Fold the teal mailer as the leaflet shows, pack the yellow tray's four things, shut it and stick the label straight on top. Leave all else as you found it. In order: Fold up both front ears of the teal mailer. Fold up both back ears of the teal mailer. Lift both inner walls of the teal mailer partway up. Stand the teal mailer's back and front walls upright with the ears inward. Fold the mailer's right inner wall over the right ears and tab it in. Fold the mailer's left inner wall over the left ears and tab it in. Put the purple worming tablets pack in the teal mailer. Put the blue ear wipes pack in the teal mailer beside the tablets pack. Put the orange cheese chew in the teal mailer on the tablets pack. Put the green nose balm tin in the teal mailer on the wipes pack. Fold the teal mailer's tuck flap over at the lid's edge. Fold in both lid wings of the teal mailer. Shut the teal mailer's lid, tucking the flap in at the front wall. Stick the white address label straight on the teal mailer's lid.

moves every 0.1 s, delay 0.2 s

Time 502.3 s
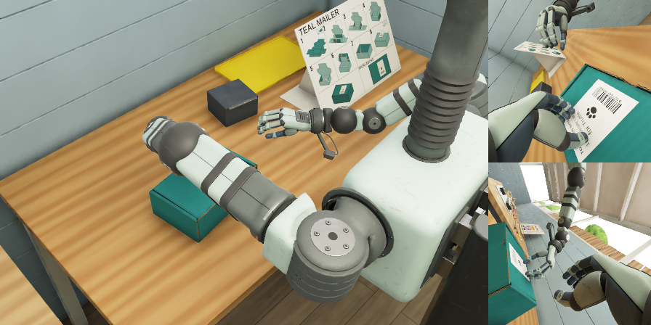C544 R515711493418556514443423471021t513523604i517556605m503556605r490557602e624666497 L472726479500600500439500421036t512485605i518437605m503437605r490435602e477643403

L490471481502499499500
L485472467502498499500
L479479456503497498500e478474464
L476486452503497498500e478480460
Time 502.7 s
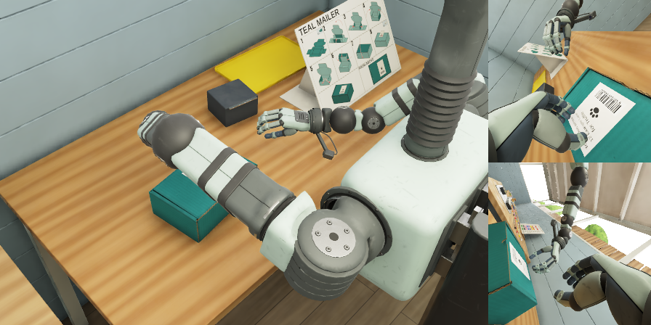C544 R514712494418556514443423472021t513523604i517556605m503556605r490557602e624666497 L469718474501600501440501420036t512485604i518437605m503436605r490435602e472631397

L475488451502497498500e481484460
L476488451502497498500
L476487451503497498500
L482490462502497498500
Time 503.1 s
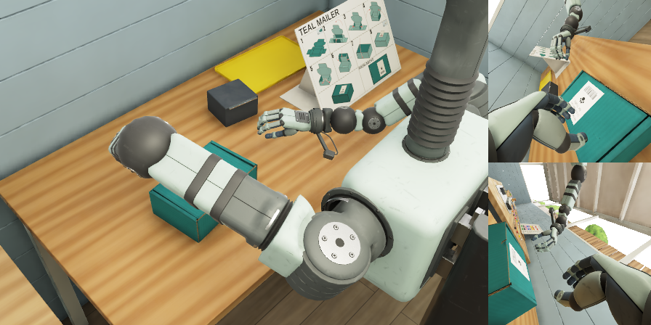C544 R514712494418556514443423471021t513523604i517556605m503556605r490557602e624666497 L459712454503600505444506418036t512485604i518437605m503436605r490435602e464623379

L492495481
hold
hold
hold
